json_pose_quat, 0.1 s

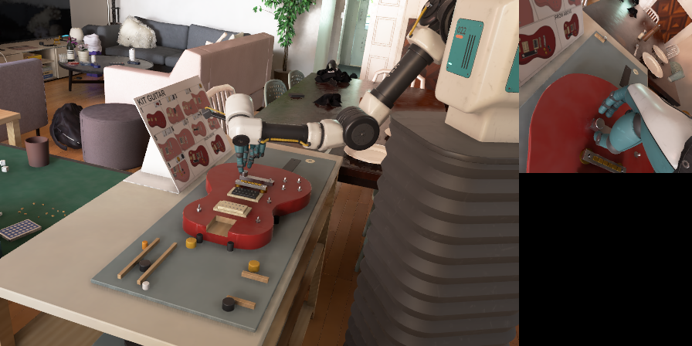R 442 -358 94, 0 0 -100, -51 -86 0, 32, tips 14 24 124, 24 69 126, 7 71 125, -10 40 62, -22 40 56. Base. Camera 666 843 604, -20 -90 -40, -98 18 9
{"arm": {"position": [0.442, -0.358, 0.094], "rotation": [0.001, -0.964, 0.265, 0.001], "gripper": 0.032, "thumb": [0.014, 0.024, 0.124], "index": [0.024, 0.069, 0.126], "middle": [0.007, 0.071, 0.125], "ring": [-0.010, 0.040, 0.062], "little": [-0.022, 0.040, 0.056]}, "base": [0.000, 0.000, 0.000]}

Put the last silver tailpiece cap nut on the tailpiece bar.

{"arm": {"position": [0.437, -0.379, 0.107], "rotation": [0.002, -0.982, 0.188, 0.002], "gripper": 0.030, "thumb": [0.015, 0.025, 0.124], "index": [0.024, 0.069, 0.125], "ring": [-0.010, 0.040, 0.064], "little": [-0.022, 0.040, 0.058]}}
